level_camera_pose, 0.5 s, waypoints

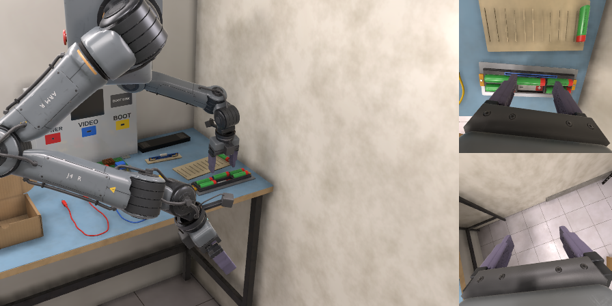R 21 766 992, 48 84 23, 39 3 -92, 94. L 25 909 1678, -3 98 18, 87 -6 48, 73. Base. Camera 969, 3 45 89, 100 -6 0
R505692498548584523539503408094 L506727670497598518587494548073 B500500500

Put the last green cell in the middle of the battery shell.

L505722688527593525595479476082
